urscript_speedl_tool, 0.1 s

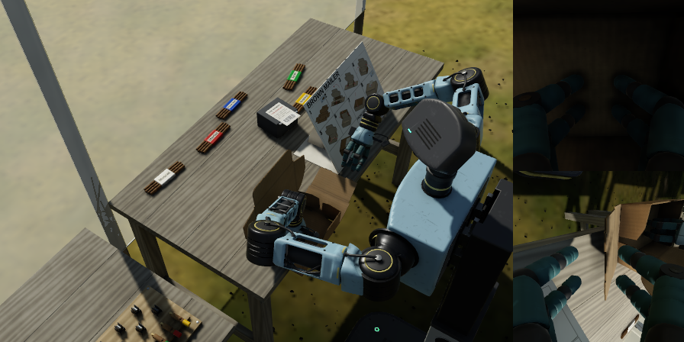R 247 1394 1254, -40 72 -57, -42 -70 -59, 40, tips 18 -28 131, 19 28 131, -19 28 131, -19 -28 131. L 35 1478 994, 0 100 0, -58 0 -82, 30, tips 19 23 131, 19 -23 131, -19 -23 131, -19 23 131. Base. Camera 1495, -4 75 67, 100 6 0

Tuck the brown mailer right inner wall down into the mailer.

speedl(in_tool([0.000, 0.000, 0.000, 0.00, 0.00, 0.00]), a=5) # right
rq_move(164) # right
set_thumb([0.000, 0.000, 0.000]) # right
set_index([0.000, 0.000, 0.000]) # right
set_middle([0.000, 0.000, 0.000]) # right
set_ring([0.000, 0.000, 0.000]) # right
speedl(in_tool([0.000, 0.000, 0.000, 0.00, 0.00, 0.00]), a=5) # left
rq_move(187) # left
set_thumb([0.000, 0.000, 0.000]) # left
set_index([0.000, 0.000, 0.000]) # left
set_middle([0.000, 0.000, 0.000]) # left
set_ring([0.000, 0.000, 0.000]) # left
set_base([0.000, 0.000, 0.00])
